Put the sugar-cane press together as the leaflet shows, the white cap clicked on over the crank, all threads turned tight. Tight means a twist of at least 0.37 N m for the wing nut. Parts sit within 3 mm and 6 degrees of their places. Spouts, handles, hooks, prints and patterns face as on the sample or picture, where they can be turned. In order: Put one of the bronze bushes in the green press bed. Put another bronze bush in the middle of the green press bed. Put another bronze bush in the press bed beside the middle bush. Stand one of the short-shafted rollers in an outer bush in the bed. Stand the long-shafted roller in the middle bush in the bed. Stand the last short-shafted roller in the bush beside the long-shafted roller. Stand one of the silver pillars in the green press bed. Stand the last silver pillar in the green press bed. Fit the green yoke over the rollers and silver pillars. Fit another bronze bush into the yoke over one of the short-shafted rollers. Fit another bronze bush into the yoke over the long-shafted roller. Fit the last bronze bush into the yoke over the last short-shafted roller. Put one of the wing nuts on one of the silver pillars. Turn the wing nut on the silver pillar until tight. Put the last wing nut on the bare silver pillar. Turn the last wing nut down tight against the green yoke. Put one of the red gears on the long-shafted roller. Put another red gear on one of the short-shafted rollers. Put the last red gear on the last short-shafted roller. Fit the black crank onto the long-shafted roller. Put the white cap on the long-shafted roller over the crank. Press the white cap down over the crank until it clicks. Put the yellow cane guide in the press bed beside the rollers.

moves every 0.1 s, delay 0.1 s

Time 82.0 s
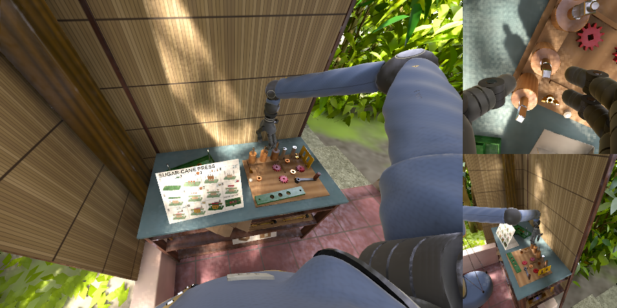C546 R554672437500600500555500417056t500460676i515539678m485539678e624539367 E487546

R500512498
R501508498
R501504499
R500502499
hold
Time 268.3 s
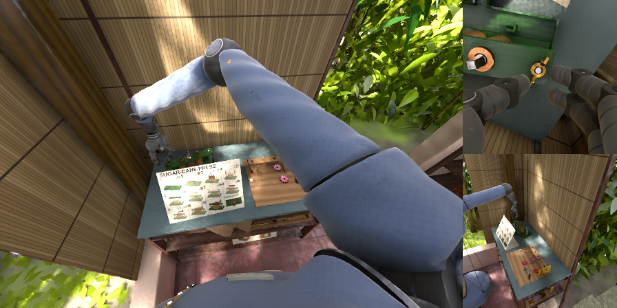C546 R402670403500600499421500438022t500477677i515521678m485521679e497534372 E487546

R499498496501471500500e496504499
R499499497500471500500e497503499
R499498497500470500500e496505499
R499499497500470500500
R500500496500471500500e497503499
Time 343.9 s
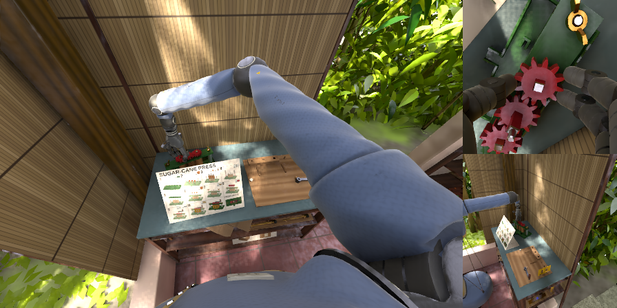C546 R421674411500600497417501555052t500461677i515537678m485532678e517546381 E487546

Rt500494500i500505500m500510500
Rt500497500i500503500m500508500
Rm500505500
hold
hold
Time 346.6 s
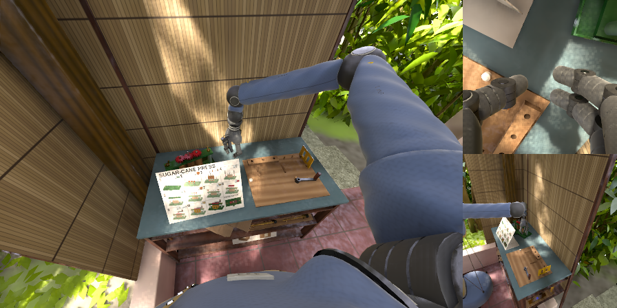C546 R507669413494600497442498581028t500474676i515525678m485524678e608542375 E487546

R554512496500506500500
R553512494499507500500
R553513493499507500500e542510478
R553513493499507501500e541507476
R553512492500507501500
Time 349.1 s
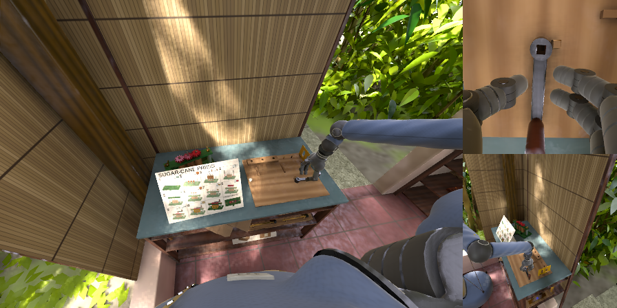C546 R617700395486599498488500599028t500474676i515525678m485524678e676556317 E487546

hold
R499501499
R499504499
R499509499501501500500e497501505
R499512499
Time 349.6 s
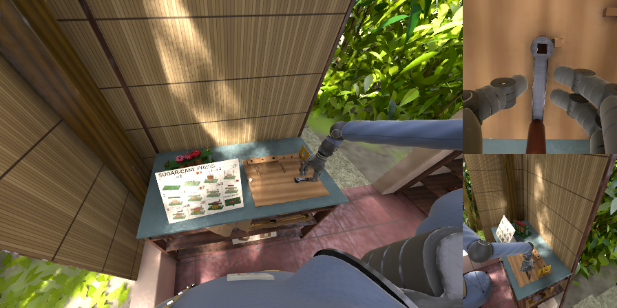C546 R617702395486599498488500599028t500474676i515525678m485524678e675556317 E487546

R500512499
R500510498
R500507498
R499504499
R499501499
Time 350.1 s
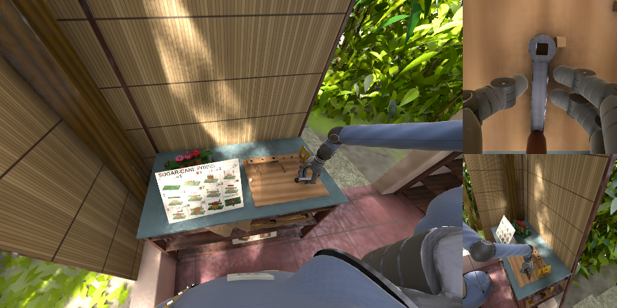C546 R617708395486599499489500599028t500474676i515525678m485524678e674558319 E487546

hold
Rt500503500i500496500m500496500
Rt500504500i500495500m500495500
Rt500504500i500495500
Rt500504500i500495500m500495500
Rt500504500i500495500m500495500
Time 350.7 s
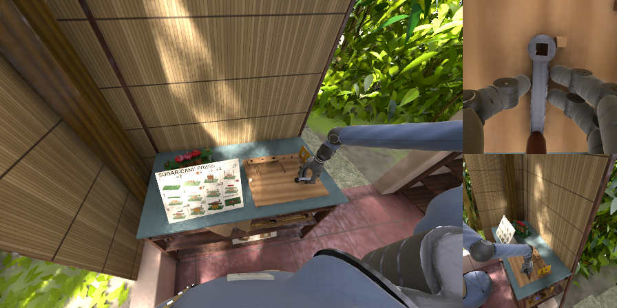C546 R617708395486599499489499599020t500478676i515521678m485520678e674558319 E487546

Rt500504500i500495500m500495500
Rt500501500i500499500m500499500
Rt500506498i500496498m500496498
Rt500511495i500492496m500492496
Rt500515494i500489496m500489496
Rt500514494i500489496
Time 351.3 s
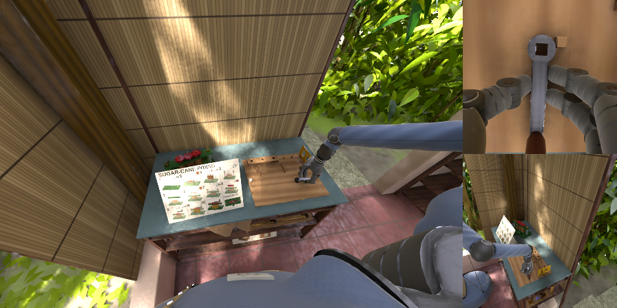C546 R617709395486599499489499599014t500481676i515517678m485517678e674558319 E487546

Rm500489496
hold
hold
R499494499
R499489499
R498481499500499500500
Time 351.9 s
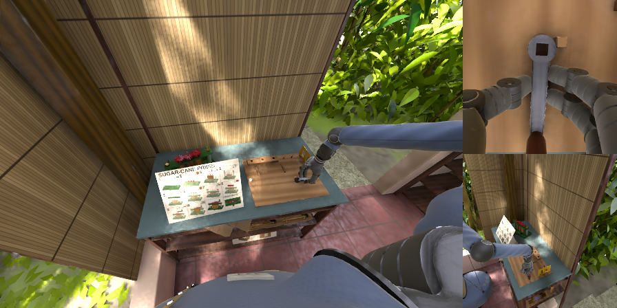C546 R617708395486599499489499599013t500481676i515517678m485517678e674558319 E487546

R495474500500498499500
R485468503501498499500
R474466506501497499500e495489510
R463469509500497498500
R453473513500497498500
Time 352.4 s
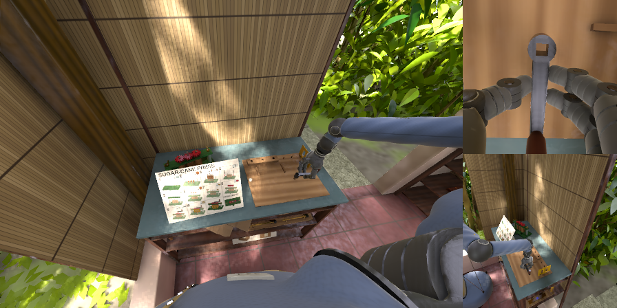C546 R609693397487599500485498599013t500481676i515517678m485517678e673553321 E487546

R448480513500497499500
R447484513500497499500e475495535
R447486513500497499500e472493537
R446485513501497499500e470493536
R446485513501497499500e469493535
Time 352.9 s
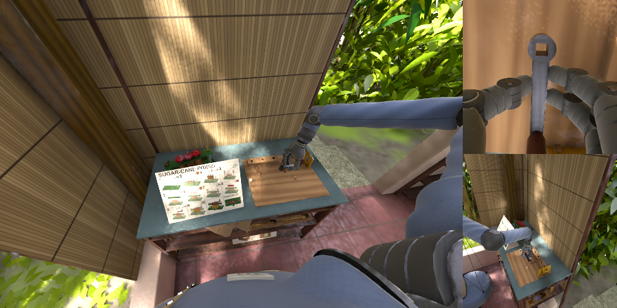C546 R585685404489599499480499598013t500481676i515517678m485517678e663550335 E487546

R446486513500497499500
R447486512500497499500
R446486511501497499500e465496531
R446485510501497500500e462494530
R446485509501497499500e461495529
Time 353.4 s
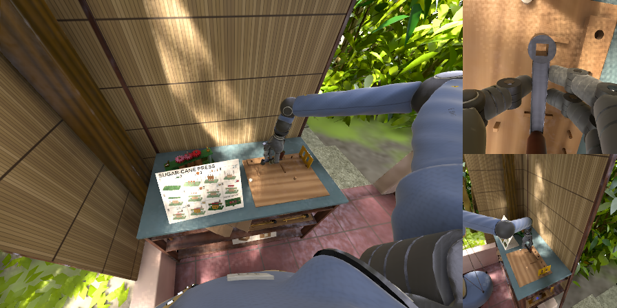C546 R553678412492600500474498596013t500481676i515517678m485517678e640546357 E487546

R446485507501497499500e459494528
R445486506501497499500
R445485505501497499500
R445487503500497499500e457497523
R445486503501496499500e453494522
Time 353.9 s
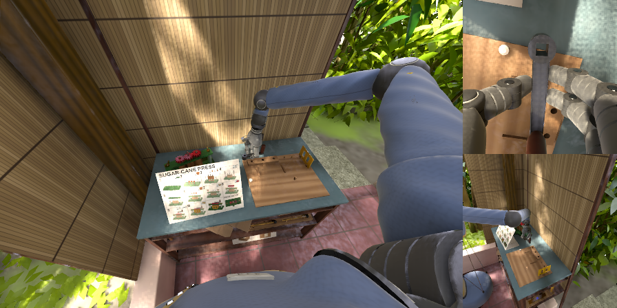C546 R527672415493600500469498595013t500481676i515517678m485517678e622544369 E487546

R445485502501496499500e452494520
R445485500501497499500e455496517
R445485499501497499500e452497516
R445486497500497499500e452495514
R444486497500497499500e451494512
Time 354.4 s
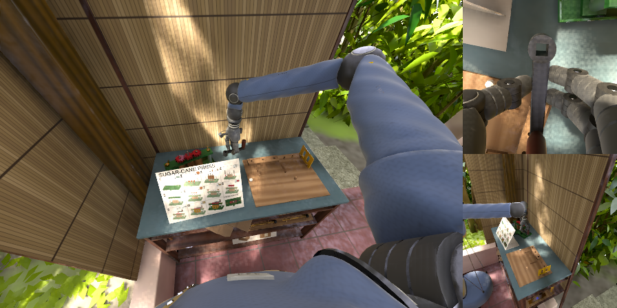C546 R498664417496600501463498593013t500481676i515517678m485517678e596539379 E487546

R445486497501496499500e451496510
R445485498501497499500e451495508
R446487498501498499500e449498507
R448488498501497499500e451497504
R453490497e455497502
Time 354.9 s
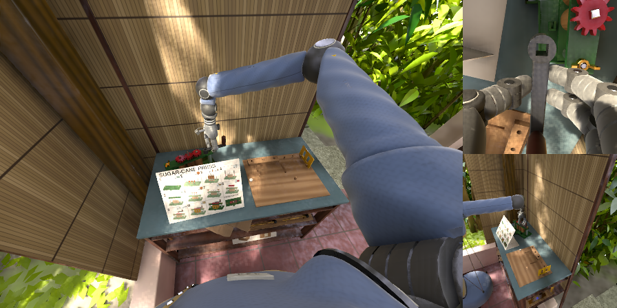C546 R469658416497600501458498591013t500481676i515517678m485517678e569536384 E487546

R460493497501498500500
R470495499501498500500
R480500499500498499500
R487500499
R490500498501499500500
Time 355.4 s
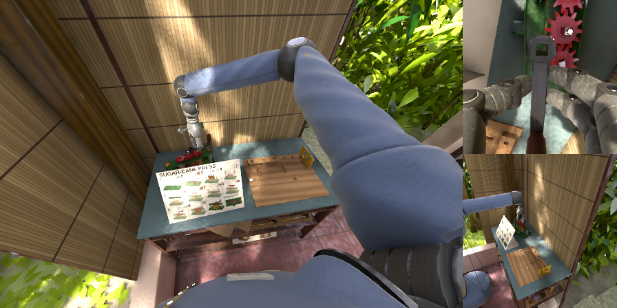C546 R450656416499600501454498589013t500481676i515517678m485517678e551535385 E487546

R493499498
R495499498
R497499499
R498499499
hold
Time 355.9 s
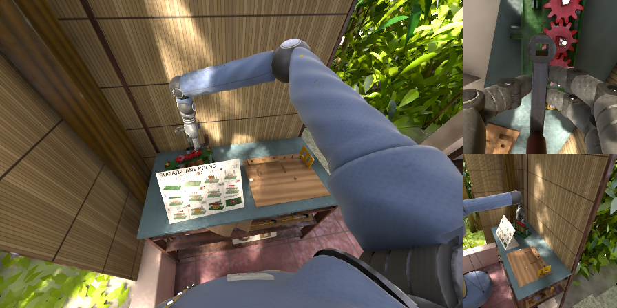C546 R447656416498600502453498588013t500481676i515517678m485517678e547536385 E487546

R499498498500499499500
hold
R498498499500500500500
hold
hold
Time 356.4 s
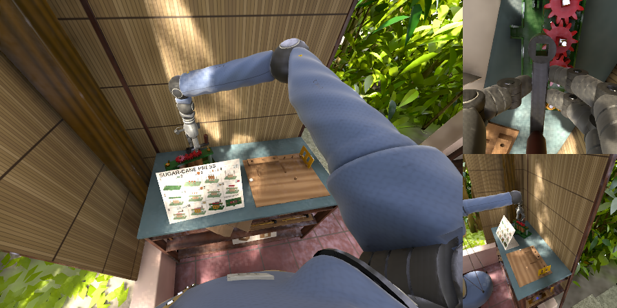C546 R446656416499600501452498588013t500481676i515517678m485517678e547536385 E487546

R498500501
R495501505501500499500
R492501509501501499500
R491502511501501499500
R492503509502501499500
